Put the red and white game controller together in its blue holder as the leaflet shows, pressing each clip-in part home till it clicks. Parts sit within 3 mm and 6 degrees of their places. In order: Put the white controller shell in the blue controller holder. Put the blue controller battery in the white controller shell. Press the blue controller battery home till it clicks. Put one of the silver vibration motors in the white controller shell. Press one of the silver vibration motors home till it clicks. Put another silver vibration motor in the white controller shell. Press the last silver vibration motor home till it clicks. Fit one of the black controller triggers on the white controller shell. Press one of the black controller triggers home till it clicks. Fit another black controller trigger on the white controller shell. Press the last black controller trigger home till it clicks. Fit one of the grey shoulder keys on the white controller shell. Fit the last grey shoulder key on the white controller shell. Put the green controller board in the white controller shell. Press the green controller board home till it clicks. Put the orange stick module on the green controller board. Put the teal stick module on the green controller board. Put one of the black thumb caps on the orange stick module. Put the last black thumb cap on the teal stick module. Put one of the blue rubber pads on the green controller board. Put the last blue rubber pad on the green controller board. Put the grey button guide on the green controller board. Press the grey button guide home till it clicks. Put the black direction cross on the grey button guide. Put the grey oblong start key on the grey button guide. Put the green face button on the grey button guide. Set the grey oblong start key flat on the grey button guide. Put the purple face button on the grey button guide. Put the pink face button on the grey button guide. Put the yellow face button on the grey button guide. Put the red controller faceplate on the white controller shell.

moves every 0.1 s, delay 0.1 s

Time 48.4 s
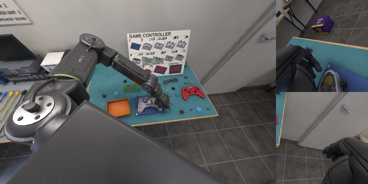C559 R633574243500600500548500588081t513490603i518589604m503589605r489590602l476588586e602563159 L534638305500600500408499538015t514480591i514441592m505463562r492466555l482468549e449564338 E529559

L506503497l500499501
L503505498
L500506499500500499500
L499506500
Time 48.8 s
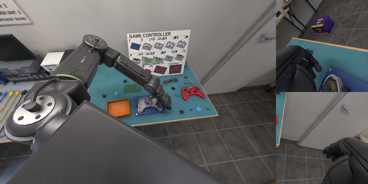C559 R633574243500600500548500588081t513490603i518589604m503589605r489590602l476588586e602563159 L536639304500600500408500539015t514480590i514441592m505463562r492466555l482467550e451565338 E529559

hold
Lt501500501
hold
Lt501501502
L499503499
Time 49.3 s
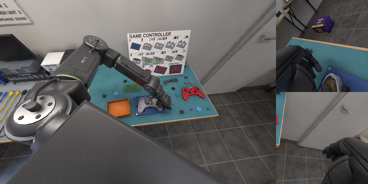C559 R633574243500600500548500588081t513490603i518589604m503589605r489590602l476588586e602563159 L536640304500600500408500539014t514479589i514441592m505463562r492466555l482467550e452565338 E529559

hold
L499501499t500501503
L499498499
L499492503500501500500t501502503
L498486510500502500500
L497484525500505500500
